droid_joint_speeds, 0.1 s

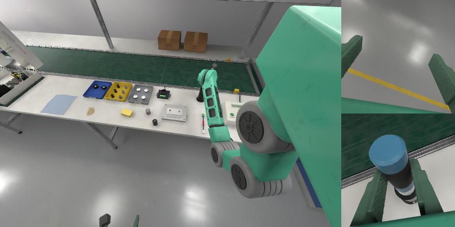R joints 75 -30 53 90 137 77 3, 61 -786 202, -14 -77 -62, -99 17 1, 34. L joints -16 -40 66 80 57 -113 155, 389 40 114, 12 -38 -92, -98 -17 -6, 104. Torso joints 317. Base. Camera 211 -71 749, 9 -57 -82, -99 -15 0

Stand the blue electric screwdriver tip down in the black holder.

[-0.01, 0.04, -0.04, -0.05, 0.01, -0.07, 0.05, 1.00, -0.01, 0.01, 0.00, -0.01, 0.00, 0.01, 0.00, 0.00, 0.000, 0.000, 0.000, 0.00]
